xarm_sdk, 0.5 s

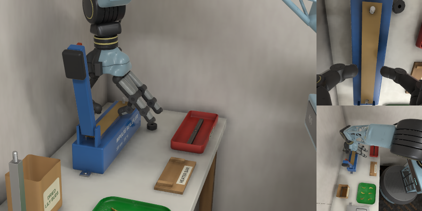R 654 -181 916, -5 1 -100, -98 17 5, 43, tips 0 -34 158, 30 121 161, 0 32 160, -30 118 162. Base. Camera 430 1016 1428, 8 -92 -37, -99 -10 3
arm.set_servo_cartesian([654.4, -180.6, 915.7, 177.0, -0.1, -100.0])
arm.set_gripper_position(242)
arm.move_thumb(0.0, -34.3, 158.1)
arm.move_index(30.3, 120.6, 160.5)
arm.move_middle(0.0, 32.3, 160.5)
arm.move_ring(-30.3, 118.3, 162.4)
base.move(0.0, 0.0, 0.0)

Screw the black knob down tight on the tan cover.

arm.set_servo_cartesian([620.7, -225.7, 961.9, 179.2, 0.2, -100.4])
arm.set_gripper_position(243)
arm.move_thumb(0.0, -34.6, 158.3)
arm.move_index(30.3, 124.6, 157.5)
arm.move_middle(0.0, 32.5, 160.4)
arm.move_ring(-30.3, 123.5, 158.1)
base.move(-0.2, 0.0, 0.0)
